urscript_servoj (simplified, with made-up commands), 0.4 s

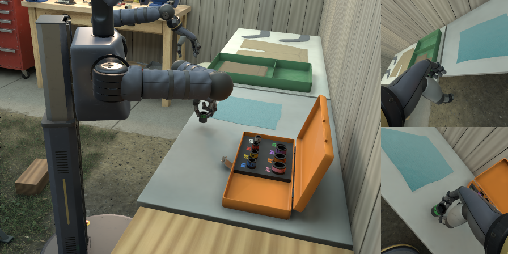R joints 88 4 -98 110 51 -97 113, 438 86 63, 0 1 -100, 99 -11 0, 23, tips 14 26 124, 24 67 126, 6 61 124, -10 40 61, -21 40 55. L joints 67 101 -54 117 86 -66 24, 435 469 204, 0 -1 -100, -100 -6 0, 60, tips 15 -9 124, 21 -84 126, 4 -85 125, -12 -85 122, -28 -87 109. Torso joints 614. Base. Camera 73 -1358 726, 19 88 -44, 98 -19 5
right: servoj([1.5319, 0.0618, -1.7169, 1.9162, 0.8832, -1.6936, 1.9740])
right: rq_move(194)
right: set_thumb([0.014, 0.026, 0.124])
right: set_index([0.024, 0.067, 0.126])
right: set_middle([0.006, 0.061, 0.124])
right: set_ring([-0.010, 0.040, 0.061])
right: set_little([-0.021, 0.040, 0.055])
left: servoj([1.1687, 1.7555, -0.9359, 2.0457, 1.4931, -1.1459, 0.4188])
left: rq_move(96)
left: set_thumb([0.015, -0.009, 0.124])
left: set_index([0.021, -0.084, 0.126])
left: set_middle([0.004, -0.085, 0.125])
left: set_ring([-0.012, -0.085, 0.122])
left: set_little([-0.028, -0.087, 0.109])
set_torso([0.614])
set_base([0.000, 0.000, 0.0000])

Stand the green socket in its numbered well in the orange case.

right: servoj([1.5999, 0.2217, -1.6614, 1.9048, 0.9358, -1.6195, 1.8054])
right: rq_move(233)
right: set_thumb([0.017, 0.042, 0.120])
right: set_index([0.022, 0.055, 0.123])
right: set_middle([0.006, 0.057, 0.123])
right: set_ring([-0.010, 0.041, 0.058])
right: set_little([-0.021, 0.041, 0.053])
left: servoj([1.1701, 1.7541, -0.9331, 2.0460, 1.4933, -1.1501, 0.4196])
left: rq_move(95)
left: set_middle([0.004, -0.084, 0.125])
left: set_little([-0.027, -0.086, 0.109])
set_torso([0.613])
set_base([0.000, 0.000, 0.0002])
